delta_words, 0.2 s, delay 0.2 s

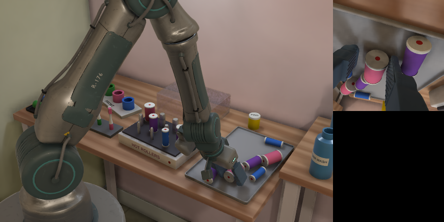R 156 755 937, 31 87 39, -77 0 63, 47. Base. Camera 780, -1 51 86, 100 2 0

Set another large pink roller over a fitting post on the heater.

R right 1 up 1 tipaway 0 close 23 B500500500
